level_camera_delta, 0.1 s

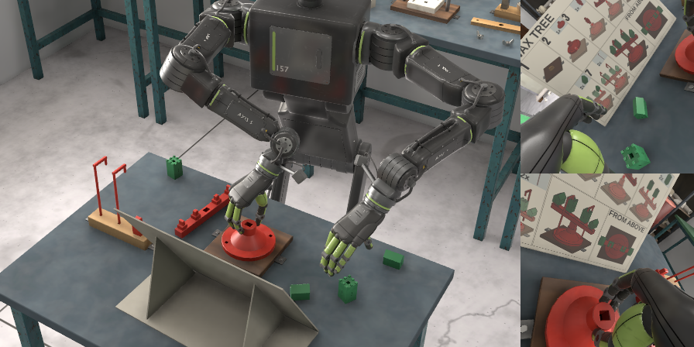R -38 1254 1423, -2 100 -3, -88 -3 -47, 30, tips 15 23 124, 23 69 125, 5 67 125, -10 43 56, -22 42 51. L 181 1195 1255, 1 100 1, 87 -1 50, 96, tips 15 12 123, 21 -106 124, 4 -106 125, -13 -107 122, -28 -104 102. Base. Camera 1327, 0 61 79, 100 1 0

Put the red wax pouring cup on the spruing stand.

R500501501500500500485t502523493i499486496m501490496r500500500l500500500 L500500500 B500500500
